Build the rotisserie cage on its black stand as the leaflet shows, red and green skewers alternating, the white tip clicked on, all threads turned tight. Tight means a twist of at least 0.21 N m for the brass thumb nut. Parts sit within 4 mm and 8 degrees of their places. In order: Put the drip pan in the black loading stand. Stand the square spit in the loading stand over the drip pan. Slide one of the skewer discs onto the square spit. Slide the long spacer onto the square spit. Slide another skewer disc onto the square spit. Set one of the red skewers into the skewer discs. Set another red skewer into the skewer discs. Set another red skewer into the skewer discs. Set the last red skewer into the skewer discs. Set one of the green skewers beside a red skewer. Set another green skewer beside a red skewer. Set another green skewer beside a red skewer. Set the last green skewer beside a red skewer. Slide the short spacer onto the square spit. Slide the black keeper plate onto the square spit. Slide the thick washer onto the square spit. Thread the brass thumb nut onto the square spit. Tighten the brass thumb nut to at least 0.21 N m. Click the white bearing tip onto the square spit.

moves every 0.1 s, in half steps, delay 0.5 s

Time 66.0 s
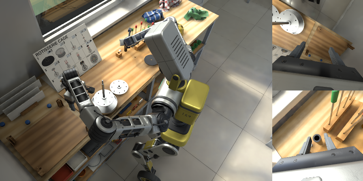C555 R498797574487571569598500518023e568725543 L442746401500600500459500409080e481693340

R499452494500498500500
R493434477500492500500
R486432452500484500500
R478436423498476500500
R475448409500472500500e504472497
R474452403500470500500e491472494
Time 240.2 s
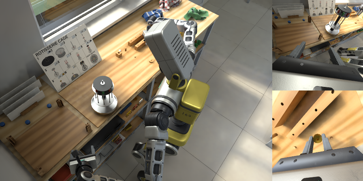C555 R541801576500600500594500535029e603730543 L454758344478557579596500527080e533754299

R450462412
R450460412
R450462414
R448460415
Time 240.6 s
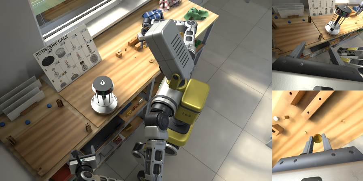C555 R530793558500600501594500535029e599729543 L454758344478557579596500527080e533754299

R448460415
R450460412
R450460414e427474490
R450460414
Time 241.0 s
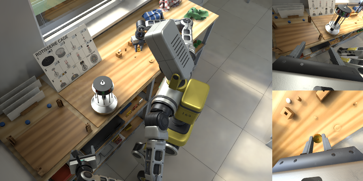C555 R520785541500600500594500535029e592727544 L454758344478557579596500527080e533754299

R450460414
R450460414
R448460415
R448460415
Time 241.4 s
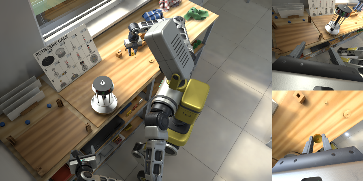C555 R508775520500600500594500535029e573722544 L454758344478557579596500527080e533754299

R450460414e423468452
R450460414
R450462414
R450462412
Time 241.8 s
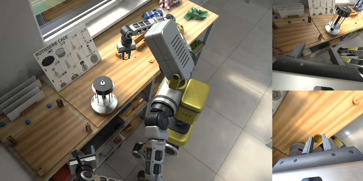C555 R497767501500600500594500535029e555717538 L454758344478557579596500527080e533754299

R450460412
R450458414
R450460416
R450462416
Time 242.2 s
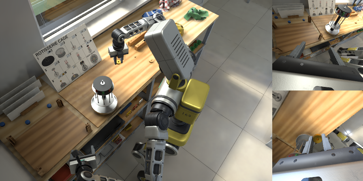C555 R485758482500600500594500535029e539711526 L454758344477557579596500527080e533754299

R456466423
R469488447
R482508473
R492510491
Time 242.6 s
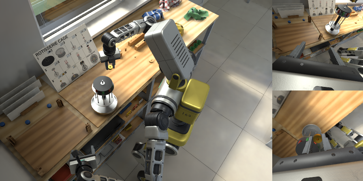C555 R476750465500600500594500535029e528707513 L454758344477557579596500527080e533754299

hold
hold
R507500484
R513502473
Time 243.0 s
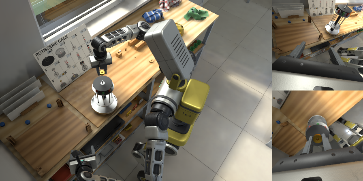C555 R466745449500600500594500535029e519704495 L454758344478557579596500527080e533754299

R511506475
R505510487
R503514495
R502514500
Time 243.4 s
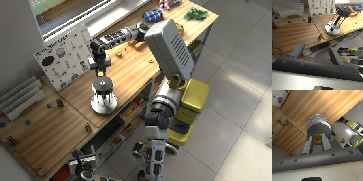C555 R466745448500600500594500535029e519704495 L454758344478557579596500527080e533754299

hold
hold
hold
R500502500
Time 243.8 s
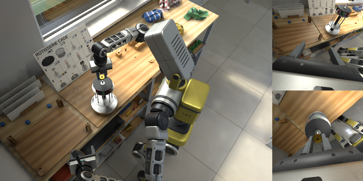C555 R468747444500600500594500535029e518705494 L454758344478557579596500527080e533754299

R500504500
R500508500
R500510500
R500510500
R500510500
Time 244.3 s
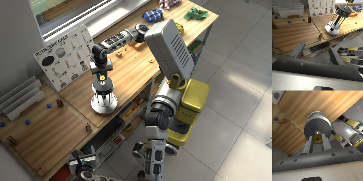C555 R468748444500600500594500535029e518705494 L454758344478557579596500527080e533754299

R500510500
R500510500
R500510500
R500512500
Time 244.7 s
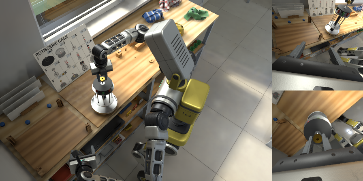C555 R468750444500600500594500535029e518706495 L454758344478557579596500527080e533754299

R500512500
R500510500
R500508500
R500508500
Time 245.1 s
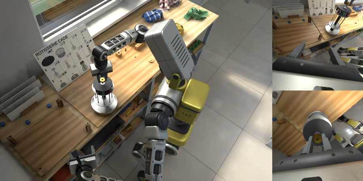C555 R468752444500600500594500535029e518707495 L454758344478557579596500527080e533754299

R500506500
hold
hold
R500500500
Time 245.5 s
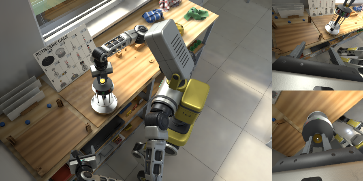C555 R468755444500600500594500535029e518708495 L454758344478557579596500527080e533754299

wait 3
R500502500500508500500
R500506500500520500500
R500506500500552500500
R500506500500586500500
R500506500500602500500
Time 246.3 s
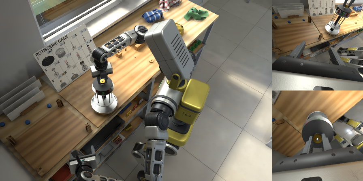C555 R468755444500600500594500535029e518709495 L454758344478557579596500527080e533754299

R500506500500604500500
R498506500500604500500
R498506500500604500500
R500506500500604500500
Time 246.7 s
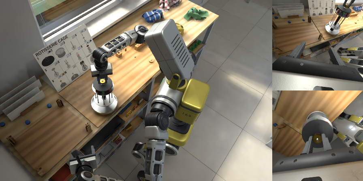C555 R468756444500600500600500508029e518708495 L454758344477557579596500527080e533754299

R500506500500604500500
R498506500500606500500
R498506500500606500500e505480493
R500506500500604500500
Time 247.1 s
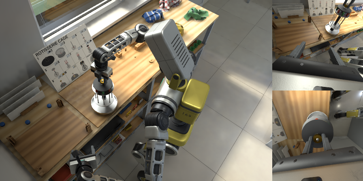C555 R468756444500600500583500444029e518706495 L454758344478557579596500527080e533754299

R500504500500604500500
R498504500500604500500
R498504500500604500500
R500504500500606500500
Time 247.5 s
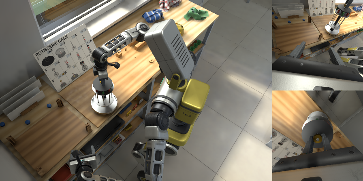C555 R468756444500600500519500402029e519703495 L454758344477557579596500527080e533754299

R500504500500606500500
R498504500500604500500
R498504500500600500500
R500504500500576500500
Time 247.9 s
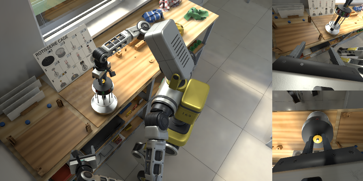C555 R468756444500600500437500422029e520698493 L454758344478557579596500527080e533754299

R500506500500548500511
R500506500500518500500
R500506500500488500500
R500500500500446500500
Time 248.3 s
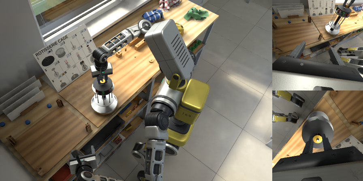C555 R468756444500600500402500479029e521696492 L454758344478557579596500527080e533754299

R500498500500412500500
R498500500500396500500
R500500500500392500500
R500500500500392500500
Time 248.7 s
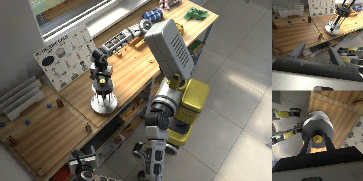C555 R468756444500600500401500516040e522694491 L454758344478557579596500527080e533754299

R500500500500394500500
R500500500500394500500
R500500500500394500500
R500502500500394500500
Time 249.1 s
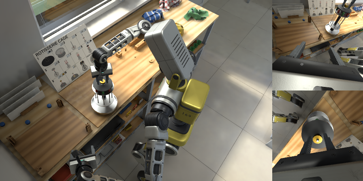C555 R468756443500600500412500452040e520698493 L454758344478557579596500527080e533754299

R500500500500392500500e496508501
R500500500500392500500
R500500500500394500500
R500500500500394500500
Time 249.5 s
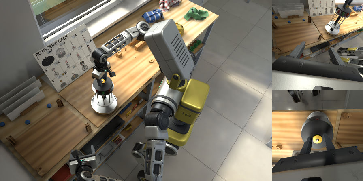C555 R468756444500600500473500404040e519702494 L454758344478557579596500527080e533754299

R500500500500392500500
R500500500500392500500
R500500500500394500500
R500502500500394498500
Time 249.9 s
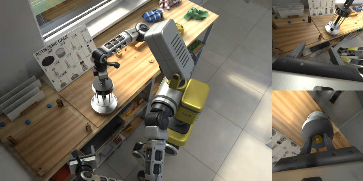C555 R468756444500600500542500409040e519704494 L454758344478557579596500527080e533754299

R500502500500392500500
R500500500500392500500
R500500500500394500500
R500500498500394498500
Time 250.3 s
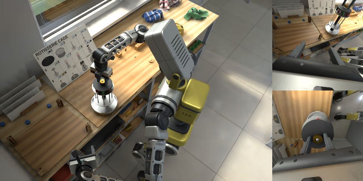C555 R468756444500600500597500477040e518708495 L454758344478557579596500527080e533754299

R500500500500392500500
R500500500500392500500
R500500500500394500500
R500500500500394500500
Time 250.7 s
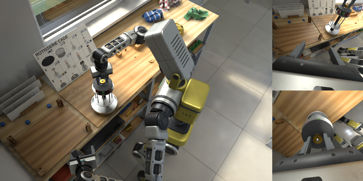C555 R468756444500600500584500555040e517711496 L454758344478557579596500527080e533754299

R500500500500400500500
R500500500500438500500
R500500500500478500500
hold
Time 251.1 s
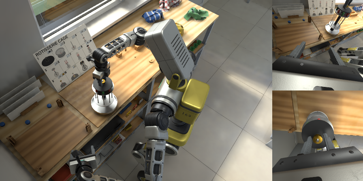C555 R468756444500600500528500596040e517712496 L454758344478557579596500527080e533754299

hold
R500502500500508500482
R500502500500522500500
R500500500500554500500
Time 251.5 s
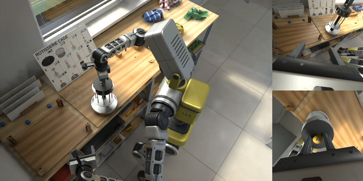C555 R468756444500600500462500593040e516714496 L454758344478557579596500527080e533754299

R500500500500586500500
R500500500500602500500e504486501
R500500500500604500490
R500500500500604500500
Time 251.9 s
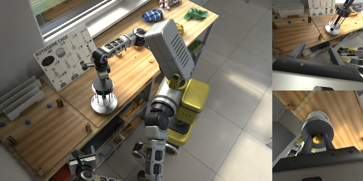C555 R468756444500600500464500593029e516714496 L454758344478557579596500527080e533754299

R500500500500604500500
R500500500500604500500
R500500500500604500500
R500500500500604500500
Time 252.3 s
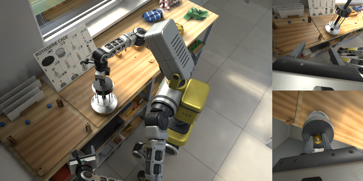C555 R468756444500600500528500596029e517711496 L454758344478557579596500527080e533754299

R500500500500604500500
R500500500500604500500
R500500500500604500500
R500500500500604500500
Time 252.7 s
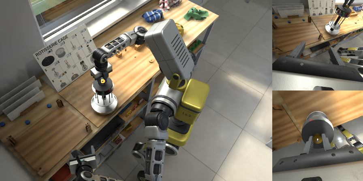C555 R468756444500600500583500556029e517710496 L454758344478557579596500527080e533754299

R500500500500604500500e506482499
R500500500500604500500
R500500500500604500500
R500500500500604500500
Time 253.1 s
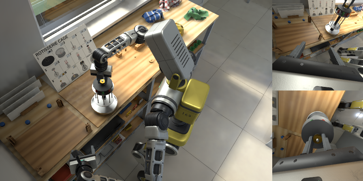C555 R468756444500600500596500472029e518708495 L454758344478557579596500527080e533754299

R500500500500604500500
R500500500500604500500
R500500500500604500500
R500500500500604500500
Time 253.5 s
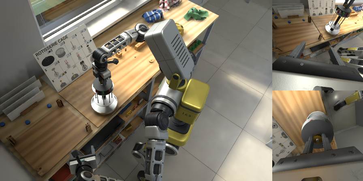C555 R468756444500600500549500413029e519704495 L454758344478557579596500527080e533754299

R500500500500604500500
R498500500502604500500
R498500500502604500500e508476488
R500500500500604500500
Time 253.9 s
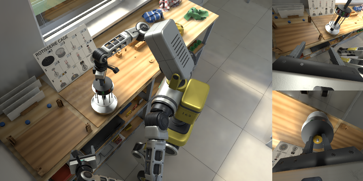C555 R468757444500600500473500404029e520701494 L454758344478557579596500527080e533754299

R500500502500600500500
R500500500500576500500
R500500500500548500510
R500500500502516500500
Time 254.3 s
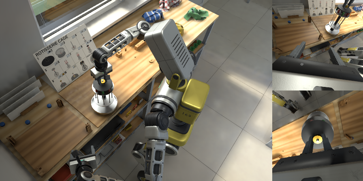C555 R468757443500600500418500443029e520699493 L454758344478557579596500527080e533754299

R500500500500486500500
R500500500500446500500
R500500500500410500500
R500500500500396500500
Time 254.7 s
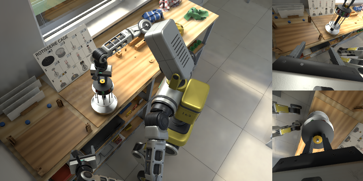C555 R468757444500600500401500513029e522694491 L454758344478557579596500527080e533754299

R500500500500394500500
R500500500500392500500
R500500500500392500500
R500500500500394500500
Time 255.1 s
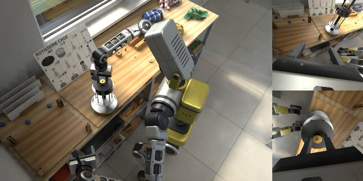C555 R468757444500600500400500499039e521695491 L454758344478557579596500527080e533754299

R500500500500394500500
R500500500500394500500
R500500500500392500500
R500502500500392500500
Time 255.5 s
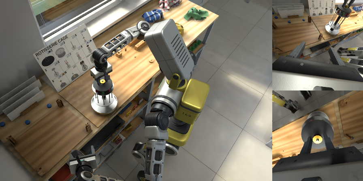C555 R468757443500600500431500428039e520700493 L454758344478557579596500527080e533754299

R500500500500394500500
R500500500500394500500
R500500500500392500500
R500500500500392500500
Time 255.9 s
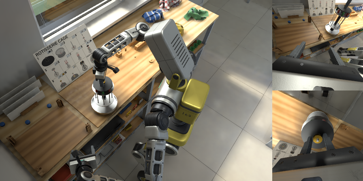C555 R468756444500600500514500401039e519704495 L454758344478557579596500527080e533754299

R500500500500394498500
R500500500500394500500
R500500500500392500500
R500502500500392500500e500504502
